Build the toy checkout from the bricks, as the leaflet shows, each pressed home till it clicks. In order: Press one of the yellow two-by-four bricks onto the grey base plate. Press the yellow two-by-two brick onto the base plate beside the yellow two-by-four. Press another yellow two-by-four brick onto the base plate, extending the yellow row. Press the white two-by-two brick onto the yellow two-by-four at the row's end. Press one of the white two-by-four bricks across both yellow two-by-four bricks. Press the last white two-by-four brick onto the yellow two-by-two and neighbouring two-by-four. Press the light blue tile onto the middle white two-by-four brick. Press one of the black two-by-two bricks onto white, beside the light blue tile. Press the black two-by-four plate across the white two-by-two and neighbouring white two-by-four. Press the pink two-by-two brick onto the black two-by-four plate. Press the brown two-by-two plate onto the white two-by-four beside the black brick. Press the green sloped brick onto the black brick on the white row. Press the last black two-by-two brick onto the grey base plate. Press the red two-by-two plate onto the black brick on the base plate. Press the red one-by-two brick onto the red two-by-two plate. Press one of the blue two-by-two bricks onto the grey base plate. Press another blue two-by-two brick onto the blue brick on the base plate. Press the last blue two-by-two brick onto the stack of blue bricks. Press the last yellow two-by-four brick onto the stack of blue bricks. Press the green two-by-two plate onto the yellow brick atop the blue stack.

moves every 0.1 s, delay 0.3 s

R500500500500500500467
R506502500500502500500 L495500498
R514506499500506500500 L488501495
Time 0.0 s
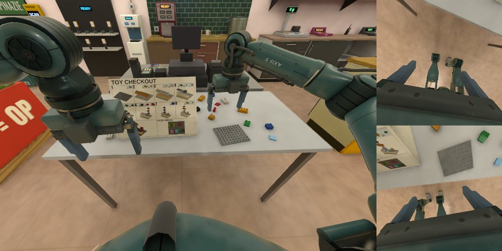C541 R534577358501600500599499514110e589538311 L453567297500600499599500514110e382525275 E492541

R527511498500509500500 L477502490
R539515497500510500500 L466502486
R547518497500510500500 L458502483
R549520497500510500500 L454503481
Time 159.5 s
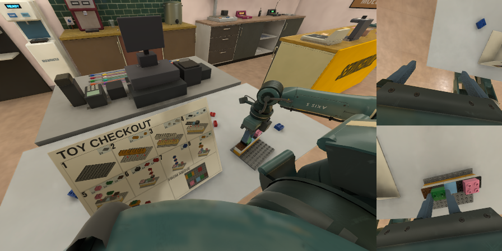C545 R560611336500600499578500562031e617547290 L382570233500600499588500547110e380543164 E471545

R500498500
R500490501
R496482503
R482482512
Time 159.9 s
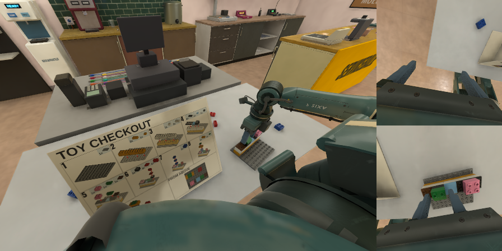C545 R560611336500600499578500562045e617546289 L382570233500600499588500547110e380543164 E471545

R466487522
R456494528
R453500530500501500500e465482549
R453504530e461482547
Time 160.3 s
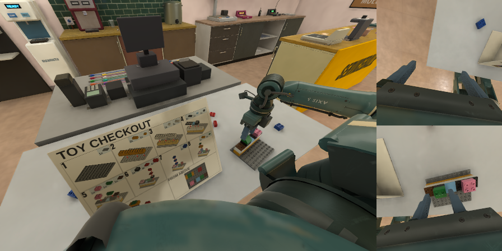C545 R557606338500600500578500562045e616545293 L382570233500600499588500547110e379543164 E471545

R453504530500501501500
R453505530
R453505530
R453505530500501500500
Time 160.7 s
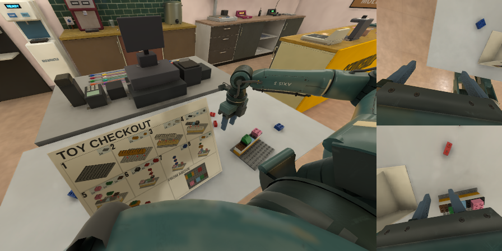C545 R539605351500600499579500561045e602538314 L382570233500600499588500547110e380543164 E471545

R453505530
R453506530e448498522
R453507530501500501500
R455507530501501501500
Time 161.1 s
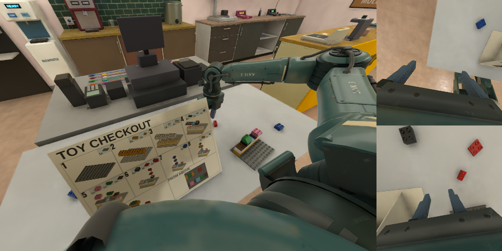C545 R519607363500600498580501560045e582535329 L382570233500600499588500547110e380543164 E471545

R458510528
R465512523
R473515517
R485516510501501500500
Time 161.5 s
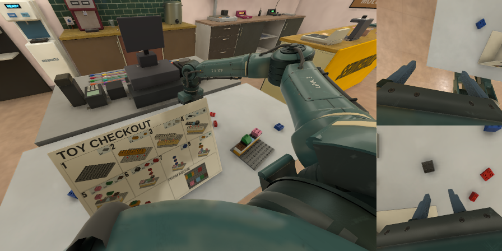C545 R500610376500600499580501560045e560536337 L382570233500600499588500547110e380543164 E471545

R494514505
R500509502
hold
hold
